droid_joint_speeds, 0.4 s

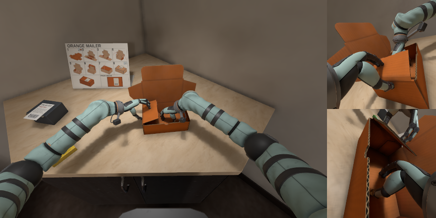R joints 57 25 -47 72 85 -69 0, 553 -23 15, 0 0 -100, 48 88 0, 46, tips 13 8 105, 18 67 106, 3 68 105. L joints 38 41 -32 91 101 -44 -8, 542 93 93, 11 -57 -81, -66 57 -49, 57, tips 13 -4 104, 18 -69 105, 3 -78 105. Torso joints 319. Base. Head 0 41. Camera 102 2 542, 72 0 -70, 0 -100 0

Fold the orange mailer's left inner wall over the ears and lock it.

[0.00, 0.00, 0.00, 0.00, 0.00, 0.00, 0.00, 0.54, -0.001, 0.035, -0.001, 0.000, -0.018, 0.000, 0.000, -0.017, -0.005, 0.44, 0.05, -0.34, -0.16, -0.06, -0.52, 0.28, 0.37, 0.000, 0.000, 0.000, 0.000, 0.015, 0.000, -0.001, 0.010, -0.001, 0.000, 0.000, 0.000, 0.000, 0.00, 0.00]
